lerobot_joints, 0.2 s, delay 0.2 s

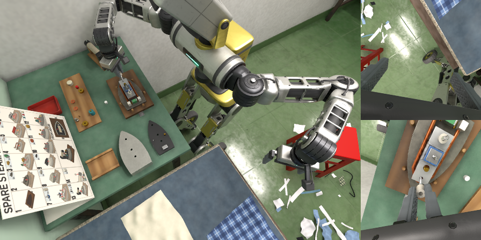R joints 85 70 -75 130 -84 99 -61, 329 -261 112, 0 0 -100, 86 52 0, 14. L joints 90 144 -72 133 -77 104 -155, 90 479 147, 0 0 -100, 57 -82 0, 110. Torso joints 374. Base. Camera 463 395 863, -25 -35 -90, -79 61 -1
{"right_j1.pos": 85.2, "right_j2.pos": 70.3, "right_j3.pos": -75.0, "right_j4.pos": 129.7, "right_j5.pos": -84.3, "right_j6.pos": 99.2, "right_j7.pos": -61.4, "right_grip.pos": 13, "left_j1.pos": 90.1, "left_j2.pos": 144.5, "left_j3.pos": -71.7, "left_j4.pos": 132.8, "left_j5.pos": -77.2, "left_j6.pos": 103.6, "left_j7.pos": -155.3, "left_grip.pos": 100, "t1.pos": 374.4, "forward.pos": 0.0, "left.pos": 0.0, "turn_left.pos": 0.0}

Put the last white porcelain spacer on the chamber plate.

{"right_j1.pos": 84.3, "right_j2.pos": 70.5, "right_j3.pos": -75.4, "right_j4.pos": 129.9, "right_j5.pos": -85.4, "right_j6.pos": 98.3, "right_j7.pos": -61.5, "right_grip.pos": 0, "left_j1.pos": 90.1, "left_j2.pos": 144.5, "left_j3.pos": -71.7, "left_j4.pos": 132.8, "left_j5.pos": -77.2, "left_j6.pos": 103.6, "left_j7.pos": -155.2, "left_grip.pos": 100, "t1.pos": 374.4, "forward.pos": 0.0, "left.pos": 0.0, "turn_left.pos": 0.0}
